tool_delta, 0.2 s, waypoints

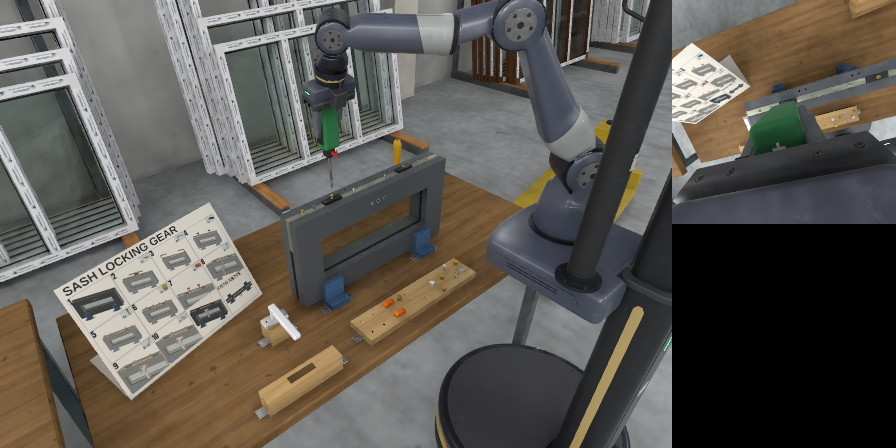R -46 403 963, -14 97 20, 80 -1 59, 42. Base. Camera 1629, -3 57 82, 100 6 0

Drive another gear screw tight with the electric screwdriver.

R499500505500500500490 B500500500
